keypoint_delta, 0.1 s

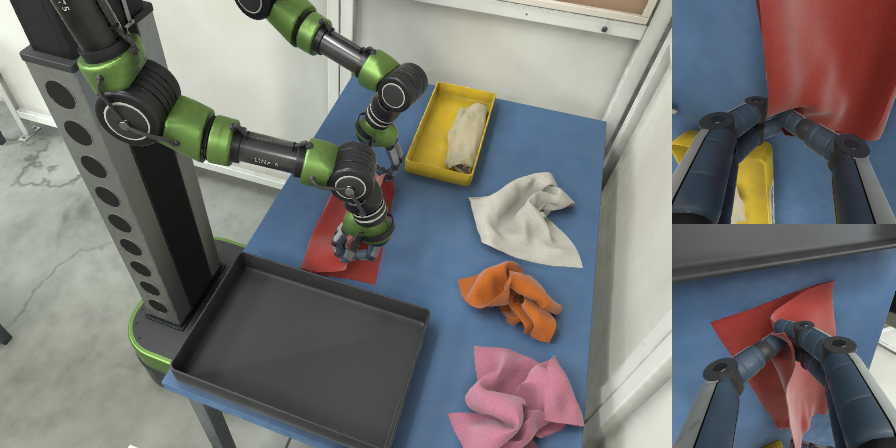R 23 829 644, -29 94 19, -87 -34 34, 0, tips 0 -6 146, 12 0 146, -12 5 147. L 106 830 871, 19 98 -7, -89 20 40, 0, tips 0 3 142, 12 -5 145, -12 -6 145. Base. Camera 892, 0 75 66, 100 0 0

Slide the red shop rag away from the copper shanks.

R519523492490496505491494505t500523486i500483490m500481490 L518519493490501505490503505t500487493i500513494m500514493 B500500500
